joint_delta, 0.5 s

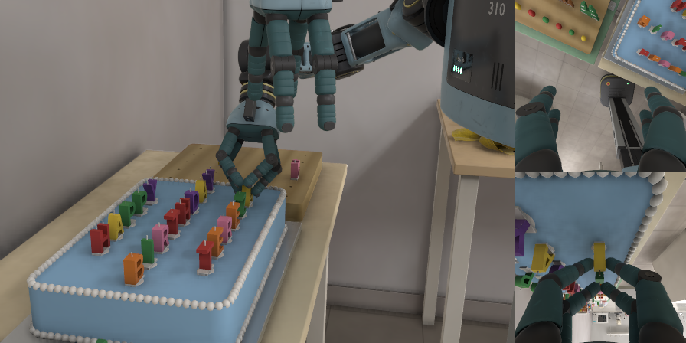R joints 32 62 -43 127 -104 63 74, 426 -126 977, 24 54 -81, -92 40 0, 13, tips 18 -15 130, 19 14 131, -19 8 128, -19 -7 128. L joints 129 50 -109 100 -64 98 -42, 451 225 1185, 0 0 -100, 0 -100 0, 112, tips 19 66 131, 19 -66 131, -19 -66 131, -19 66 131. Torso joints 747. Base. Camera 603 815 1314, -19 -93 -31, -98 20 1

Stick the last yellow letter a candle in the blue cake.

R577518546499597570503564t500463501i500538500m500542504r500457504 L501499500499501501500500 B500500500
